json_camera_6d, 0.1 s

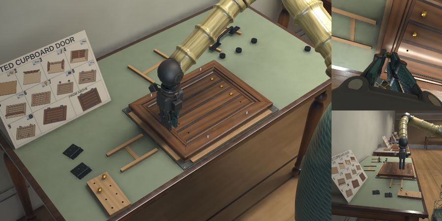R 13 40 1747, -1 71 70, 79 -42 44, 13. Base. Camera 1361, 1 -71 -70
{"arm": {"position": [0.013, 0.040, 1.747], "rotation": [-0.609, -0.563, 0.559, 0.793, -0.420, 0.441], "gripper": 0.013}, "base": [0.000, 0.000, 0.000]}

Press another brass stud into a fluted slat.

{"arm": {"position": [0.041, 0.019, 1.776], "rotation": [-0.615, -0.555, 0.560, 0.788, -0.428, 0.442], "gripper": 0.007}, "base": [0.000, 0.000, 0.000]}
